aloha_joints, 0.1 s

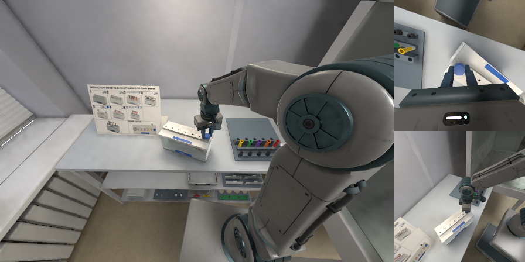R joints -20 6 9 117 -2 56 -1, 407 188 172, 1 0 -100, -52 85 -1, 26. Torso joints 480. Base. Camera 2 164 641, 66 12 -74, 17 -98 0
[-0.353, 0.106, 0.158, 2.041, -0.029, 0.985, -0.021, 0.24, 0.480, 0.000, 0.000, 0.000]

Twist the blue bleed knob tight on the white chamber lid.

[-0.380, 0.101, 0.128, 2.047, -0.019, 0.983, 0.442, 0.00, 0.480, 0.000, 0.000, 0.000]
